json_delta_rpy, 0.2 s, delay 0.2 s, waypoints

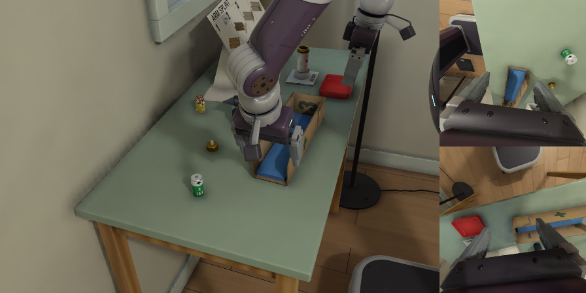R 316 -128 161, 16 -2 -99, 9 100 -1, 94. L 429 231 147, -3 -37 -93, 100 -9 0, 94. Base. Camera 267 852 620, 32 -75 -58, -93 -35 -6

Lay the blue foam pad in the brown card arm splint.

{"done": true}
